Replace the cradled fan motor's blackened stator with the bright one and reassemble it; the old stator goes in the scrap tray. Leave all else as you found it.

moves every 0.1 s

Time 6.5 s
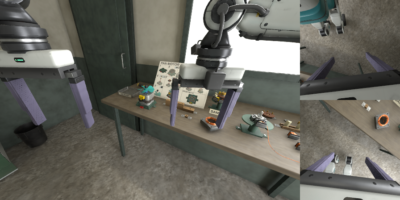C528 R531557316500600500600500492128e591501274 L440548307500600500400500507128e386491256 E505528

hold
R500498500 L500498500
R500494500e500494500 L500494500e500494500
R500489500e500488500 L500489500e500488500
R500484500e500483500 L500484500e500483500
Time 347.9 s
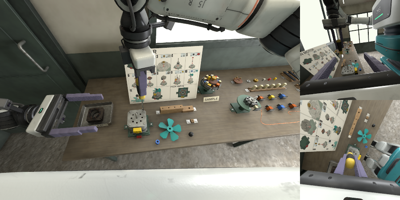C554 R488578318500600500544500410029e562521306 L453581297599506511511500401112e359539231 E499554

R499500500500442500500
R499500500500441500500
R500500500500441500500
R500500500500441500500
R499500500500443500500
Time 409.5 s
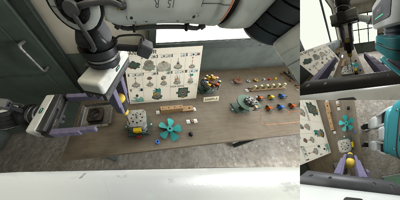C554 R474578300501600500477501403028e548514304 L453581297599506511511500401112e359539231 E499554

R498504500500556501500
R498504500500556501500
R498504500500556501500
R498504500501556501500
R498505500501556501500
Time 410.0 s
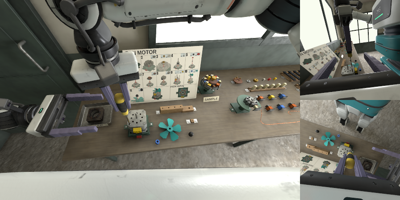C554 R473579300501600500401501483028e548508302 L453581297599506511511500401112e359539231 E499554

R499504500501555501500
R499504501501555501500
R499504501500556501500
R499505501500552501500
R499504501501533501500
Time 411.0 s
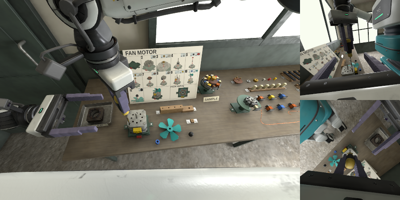C554 R473578300501600499430501571028e547501298 L453581297599506511511500401112e359539231 E499554

R500497500501469501500
R501498499501451501500
R500499500500443500500
R500500500500442500500
R500500500500442500500
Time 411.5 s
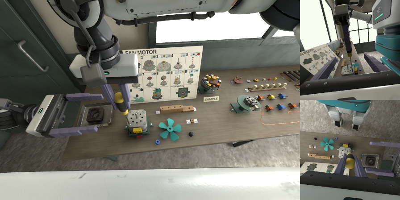C554 R473578300500600500401500484028e549507301 L454581297599506511511500401112e359539231 E499554

R501500500500442500500
R501500500500441500500
R501500500500441500500
R500500500500441500500
R500500500501442500500e500507502
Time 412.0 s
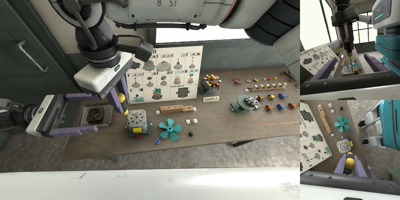C554 R474578300500600500472500404028e549514304 L453581297599506511511500401112e359539231 E499554

R500500500500442500500
R500500500500441500500
R500500501500441500500
R500500501500441500500
R500500500500441500500
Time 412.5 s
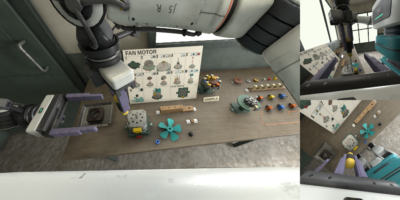C554 R474578300500600500574500433028e548519305 L454581297599506511511500401112e359539231 E499554

R500500500500442500500
R499500500501442500500
R500500500501441500500
R500500500500441499500
R499500500500443499500
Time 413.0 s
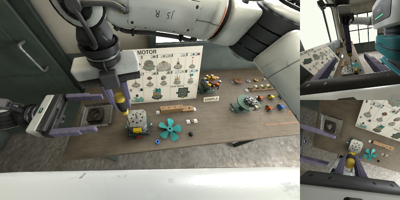C554 R474578300500600500596500527028e547523306 L453581297599506511511500401112e359539231 E499554

R499503500500454500500
R500505500500471500500
R500504500500506500500
R500504500500540500500
R501504500500555500500
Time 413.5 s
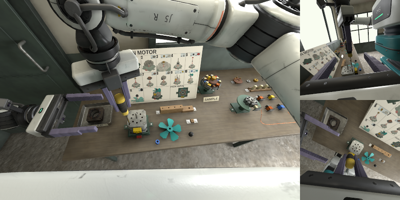C554 R473579300500600500590500543028e547524306 L453581297599506511511500401112e359539231 E499554

R501504500500558501500
R501504500499558501500
R500504500499558500500
R500504499499559500500
R500504499500559500500
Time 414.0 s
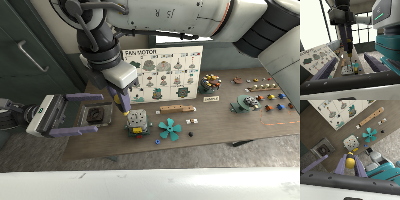C554 R474579300500600500573500432028e548521305 L453581297599506511511500401112e359539231 E499554

R500504499500558501500e502490498
R499504499500558501500
R499504499500558501500
R499504499500558501500
R499504500500559501500
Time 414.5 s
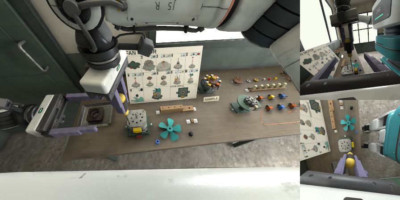C554 R474578300501600501485501401028e548515304 L453581297599506511511500401112e359539231 E499554

R499504500500559501500
R498504500500558501500
R498504500500558501500
R498504500500559501500
R499504500500559501500
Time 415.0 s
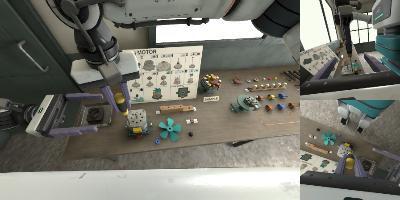C554 R473578300501600500402501479028e548510302 L453581297599506511511500401112e359539231 E499554

R499504500501558501500
R499504501501558501500
R499504501500559501500
R499504501500555501500
R499504501500534500500
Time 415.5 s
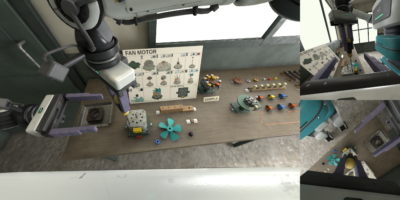C554 R473578300500600500427500568028e548503300 L453581297599506511511500401112e359539231 E499554

R499504501501513500500
hold
hold
R500500501500496501500
R500498501500488501500
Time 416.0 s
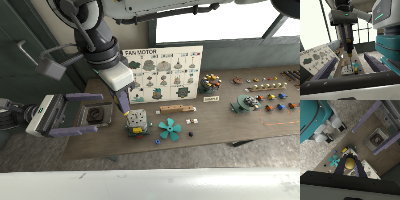C554 R473578300500600500430500572028e548503299 L454581297599506511511500401112e359539231 E499554

R500497500500469500500
R500498499501451500500
R500499500500443500500
R501500500500442500500
R500500500500442500500
